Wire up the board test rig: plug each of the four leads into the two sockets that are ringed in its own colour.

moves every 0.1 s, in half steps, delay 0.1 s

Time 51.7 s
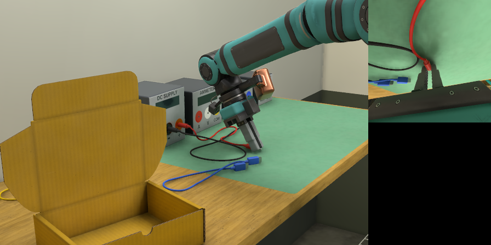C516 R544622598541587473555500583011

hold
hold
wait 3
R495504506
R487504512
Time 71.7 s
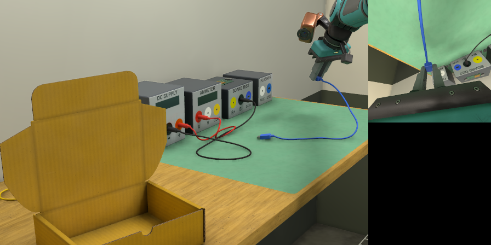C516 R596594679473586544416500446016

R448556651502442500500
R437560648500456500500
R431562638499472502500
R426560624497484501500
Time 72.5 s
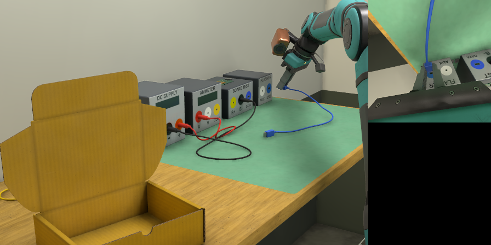C516 R577610719459586530441500420016

R484512515
hold
R498506504
hold
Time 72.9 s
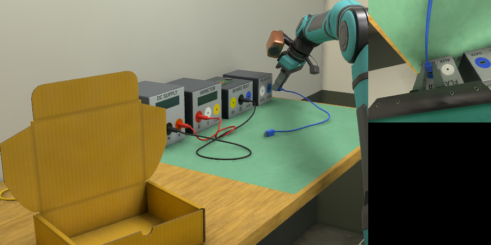C516 R574611721458586531441500420016

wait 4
R497504505
R497506507
R494506508
R494506508
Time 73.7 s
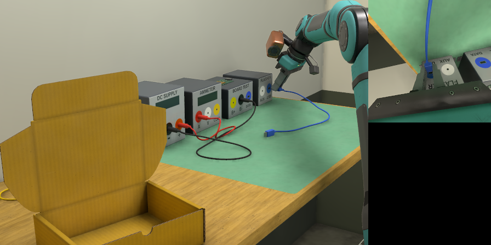C516 R573612721458586531441500420016

R491506509
R490504511
R489506510
R490504511
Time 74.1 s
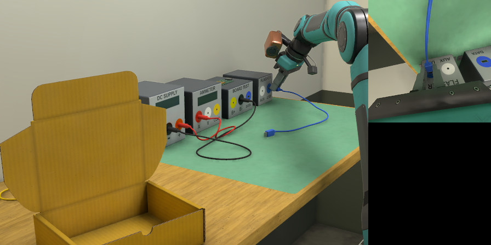C516 R572612722458586531441500420016

R488506512
R488506512502500501500
R487506514
R486506516503500504500
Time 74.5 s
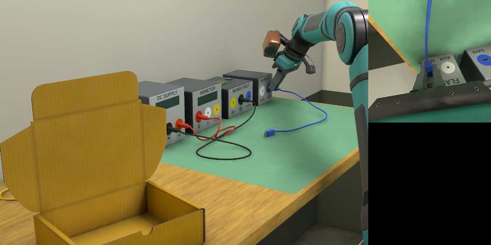C516 R571612723459586530441500419016

R484504515503500504500
R484504515
hold
hold
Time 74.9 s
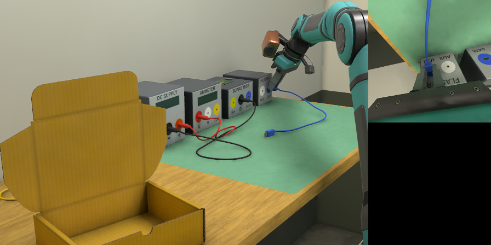C516 R570612723458586531441500420016

R486504516505500504500
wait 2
R487504514
R494506508504500502500
R501506503502500501500
R502506501
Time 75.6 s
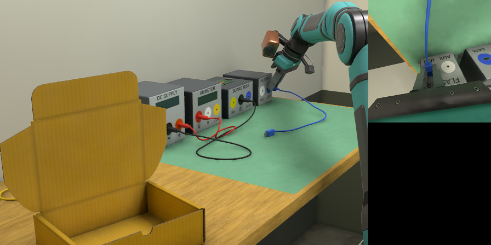C516 R570612723459586530441500420016

hold
R499506502500500500500
hold
hold
hold
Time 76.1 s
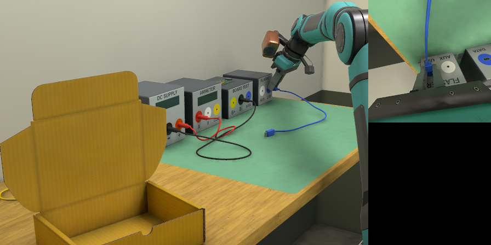C516 R570612723459585531440501420016

R499506502500500500512
hold
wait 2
R501502503
R504500502
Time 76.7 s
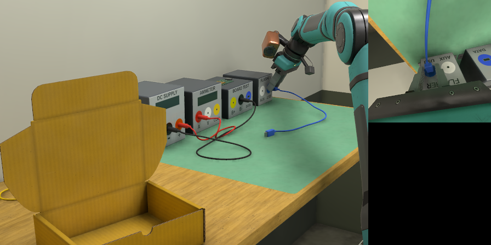C516 R571612723459585531440501420028

R507490499
R514478493
R520460476
R524446452
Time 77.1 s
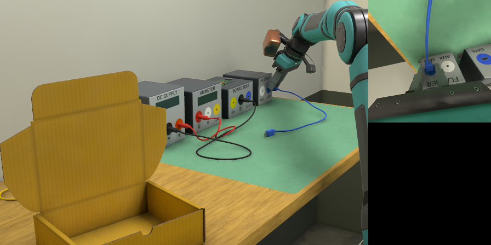C516 R572610723459585531440501420028

R520448419504490500500
R505466388510474498500
R489490369513458495500
R476508360517442493500
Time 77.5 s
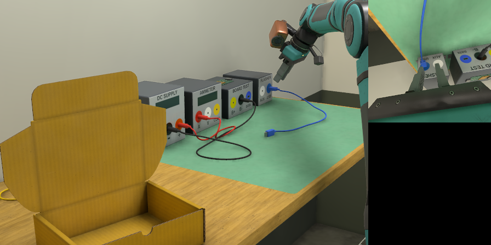C516 R575602711457585531444503417028

R472514359517432494500
R471514360519426495500
R472510360520422497500
R470508358520422498500
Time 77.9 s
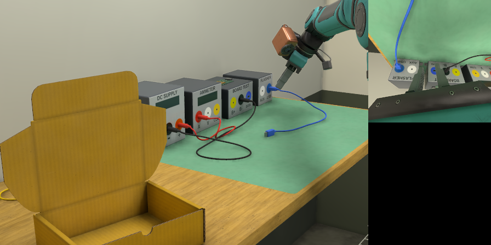C516 R571602688451583524476514404028

R469512357520420500500
R469518357520420501500
R471526358518420504500
R474534359515422505500
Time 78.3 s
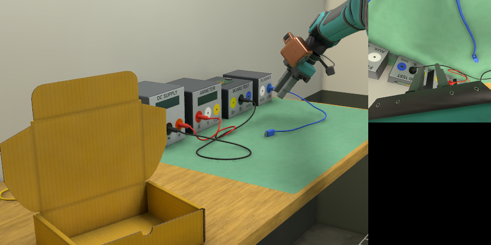C516 R566603664443582511519526405028

R476540365510428506500
R477544372505440507500
R479542390499456504500
R485538413496474503500
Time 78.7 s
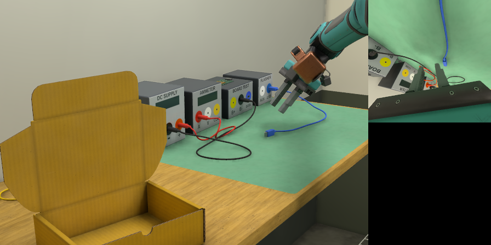C516 R562609642440579494553534423028

R490528441496486501500
R495520466
R497510484
hold
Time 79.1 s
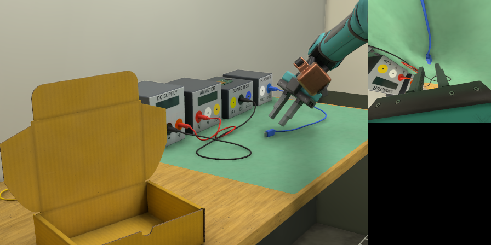C516 R560613629440579486562534429028

hold
R500504502
hold
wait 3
R494512500500500500492
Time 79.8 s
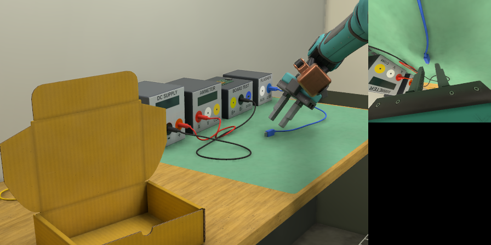C516 R559614628440579485562534429028

R490522499
R488530497500498500500
R488532497
R490530499
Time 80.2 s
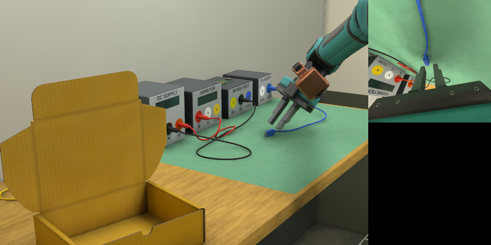C516 R558617628440579485562534430020

R492524504
R491518511
R489514515
R485516519
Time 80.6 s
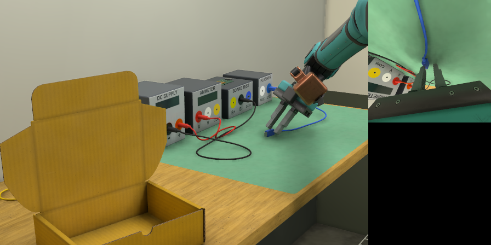C516 R557619628440578485563535430020

R485518517
R491520513
hold
hold
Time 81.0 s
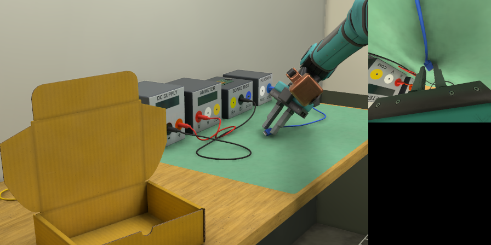C516 R554621630440578485562535430020

hold
hold
R500504502500500500497
hold
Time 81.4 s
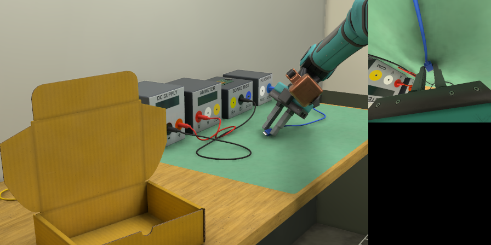C516 R555621630440579485563534430019

R500504502500500500497
hold
hold
R498504504496500498500
R498504504492500494500
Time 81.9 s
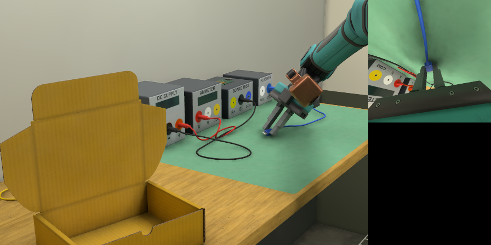C516 R555621630440579485563534430016

R498506504485500487500
R500506504477500479500
R500506504471500475500
R500506504468500472500
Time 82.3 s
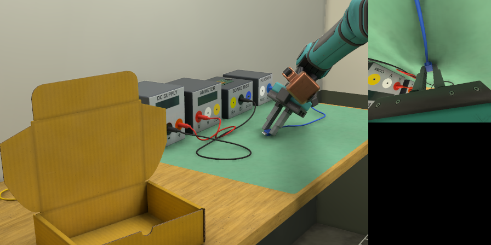C516 R554621630445581480564526428016

R500506502471500475500
R500506502478500480500
R500510502486500488500
R500514502
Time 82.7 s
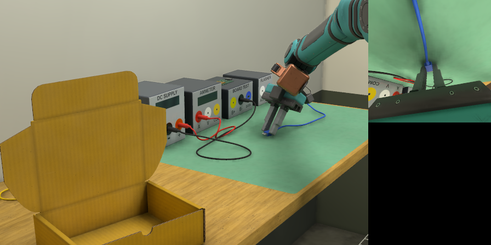C516 R554621630457584466566504425016

hold
R499514504
hold
hold
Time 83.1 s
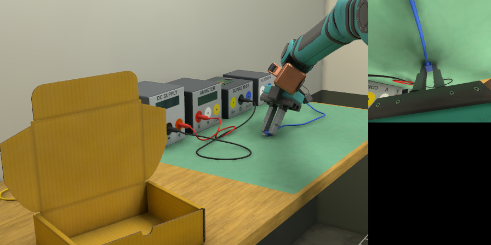C516 R554622630459584464566500425016

hold
R499510502500500500492
R499508502500500500492
R499508502500500500492
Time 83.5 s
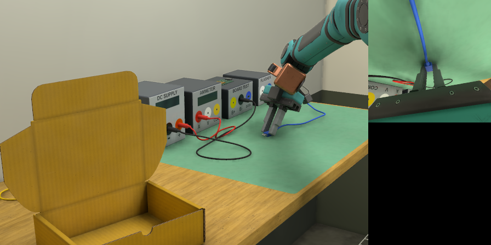C516 R554622630459584464567500425016

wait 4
R499504504
R499500504
R501484504
R502464509
R505442526504504501500
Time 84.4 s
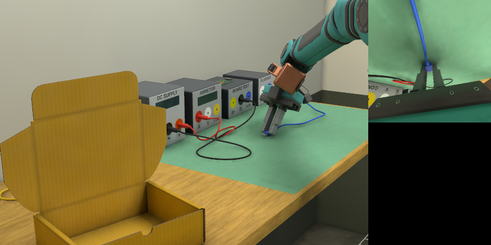C516 R554621631459584463567500425015

R506432547507510504500
R508438568509528504500
R508452577509548504500
R509466584505566505500
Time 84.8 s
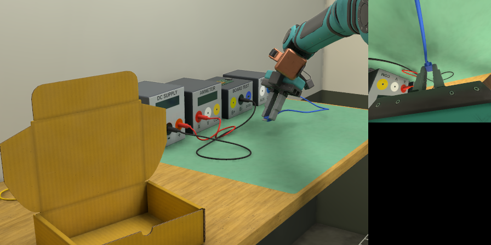C516 R555611636456584468562503422015

R509474591504576504500
R511480594500580504500
R514486597499582504500
R517492599497584503500
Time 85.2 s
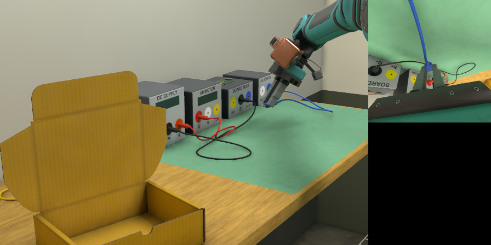C516 R556606650447584489528505404015

R518496600497584503500
R517504599496584502500
R518508598496582501500
R516514598496578501500
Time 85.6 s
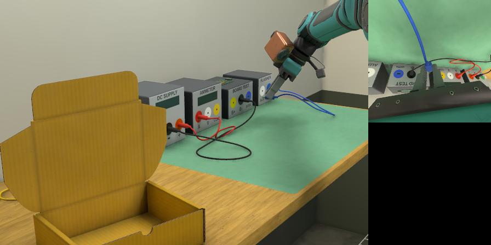C516 R559604666446583513482503402015

R509520599497570500500
R491530601497550500500
R472536599498530499500
R460538583
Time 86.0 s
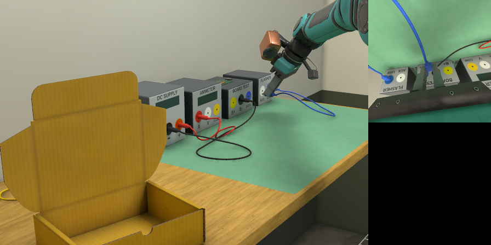C516 R561606681454584530445500416015

R459534562
R467522535
R480514519
hold
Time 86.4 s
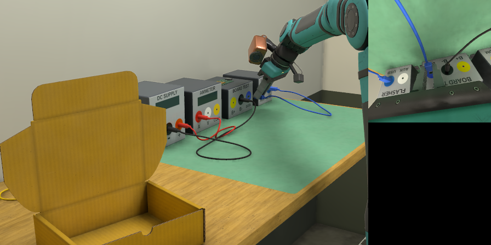C516 R555611692457584532441500420015

hold
hold
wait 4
R498506504
R496506507
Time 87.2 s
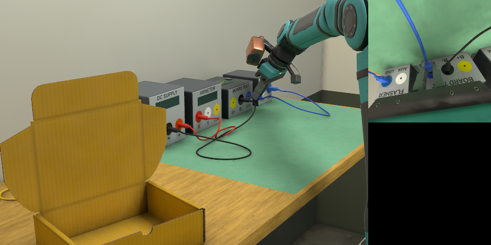C516 R553611693457584533441500420015

R494506508
R493504510
R491504509
R491504509
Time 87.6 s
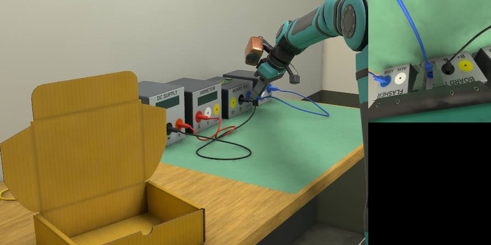C516 R553612694457584532441500420015

R490504511
R490504511
R488506512501500503500
R488506512
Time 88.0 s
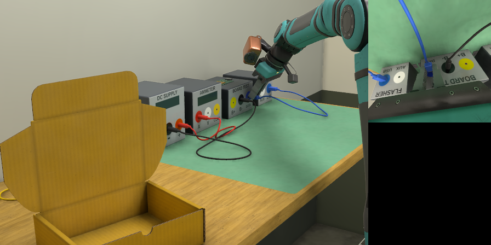C516 R551611695457584532441500420015

R487506514
R484506514
R483506516503500504500
R483506516
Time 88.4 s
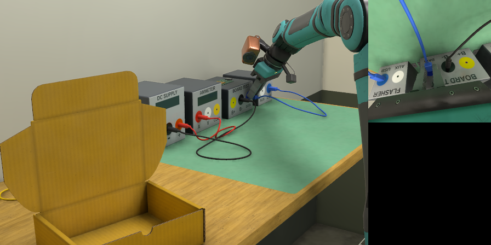C516 R550611696456584532441500420015

R484506514504500504500
hold
R486506515
hold
hold
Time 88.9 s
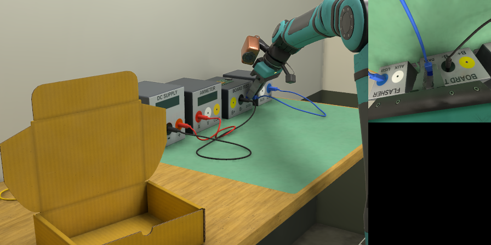C516 R550611696456584532440500420015

R494506508503500504500
R501506503502500501500
R504506502
R502506501
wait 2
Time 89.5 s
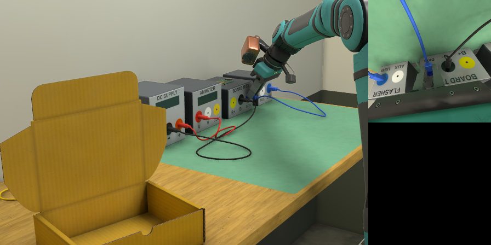C516 R550611696456584533440500420015

R501504503
hold
hold
hold
R501504503
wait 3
R501504503500500500513
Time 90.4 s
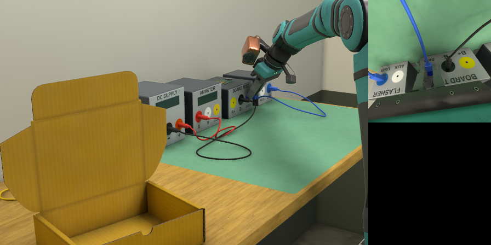C516 R550611696456583533440500420015

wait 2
R501504503
hold
R502502501498500499500
R505496498
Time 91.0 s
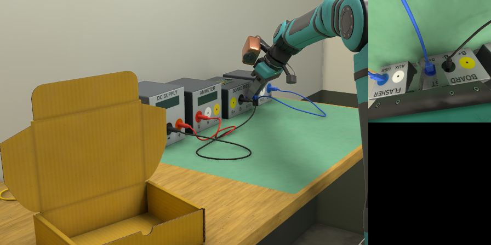C516 R550611696456583533440500420028

R513482491
R518466478
R512452448
R500450415500502500500
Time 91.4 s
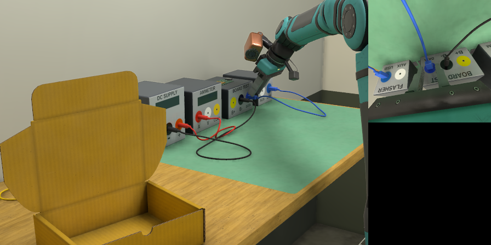C516 R552608693456584533440500420028

R478460382500512500500
R459478362498524499500
R444496353498540499500
R437506353498550499500
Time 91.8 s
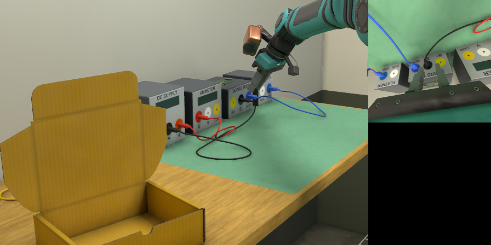C516 R549601674459584536434500425028

R436510360498558499500
R435512368498560499500
R433510378498562500500
R433510383498562500500
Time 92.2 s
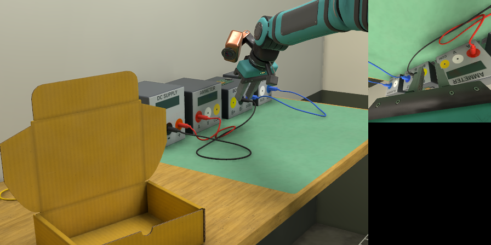C516 R538602651473584546414500449028

R430508388498564500500
R428506390498564500500
R426506393498566500500
R419504388501570502500
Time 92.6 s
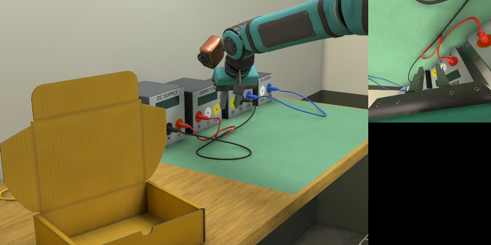C516 R526603632491585552402500483028

R410504380501576504500
R401504373503580505500
R394506371503582508500
R390510373500582510500
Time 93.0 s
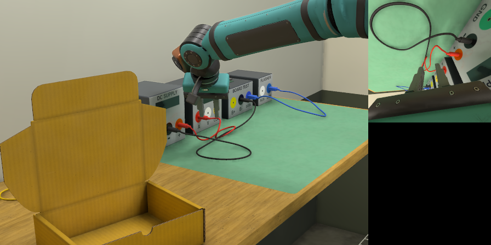C516 R512603612512584552403498524028

R387512373498582510500
R383516375496582510500
R377520377496580509500
R374524379492578509500
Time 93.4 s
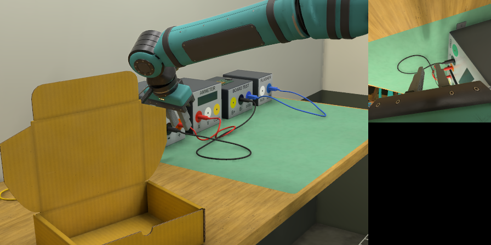C516 R493604591529585543424493565028

R370528383490574507500
R368530388489568503500
R365532391488562498500
R368532399488550495500
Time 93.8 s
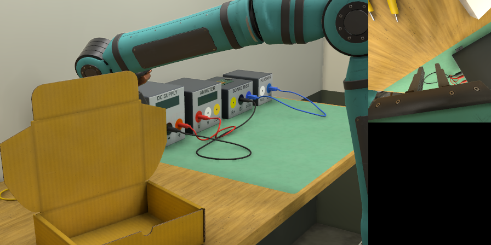C516 R472608572540588527456493590028

R374532408490538492500
R395528425491524493500
R417524443
R445518465
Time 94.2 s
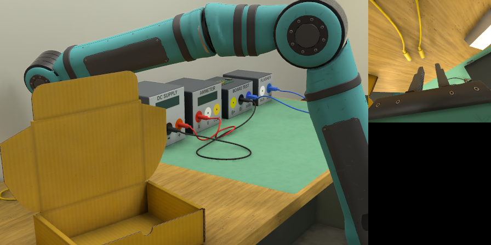C516 R453612557548587514475498597028

R467512481496502499500
R484506494
hold
hold
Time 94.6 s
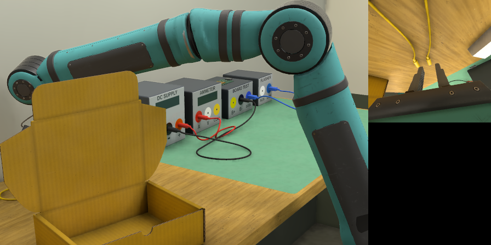C516 R447613553549586512476499597028

hold
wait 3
R503512503
R509522504
R516538506500502500500
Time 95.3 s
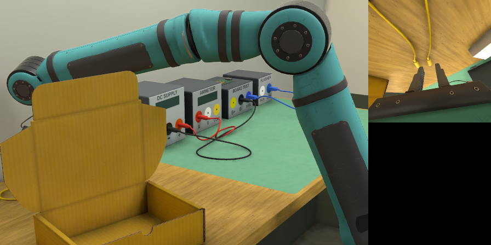C516 R447614553549586512476500597028

R522548506
R521546509
R519538507
R512524505
